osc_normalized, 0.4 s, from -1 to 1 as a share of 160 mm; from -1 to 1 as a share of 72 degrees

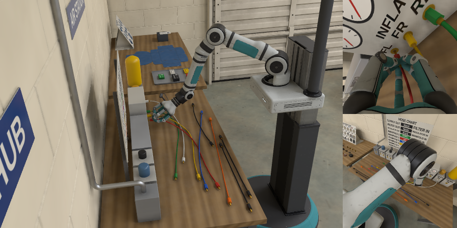R 728 -168 63, 83 15 -54, -56 26 -79, 6, tips 0 -11 140, 10 -5 144, 9 7 142, -9 7 142, -11 -5 144. Base. Camera 804 1659 1118, -9 -87 -49, -99 13 -5

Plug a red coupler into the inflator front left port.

[0.040, 0.002, -0.002, 0.000, 0.000, 0.000, 0.81, 0.000, 0.000, 0.000, 0.000, 0.000, 0.000, 0.000, 0.000, 0.000, 0.000, 0.000, 0.000, 0.000, 0.000, 0.000, 0.000, 0.000, 0.000]
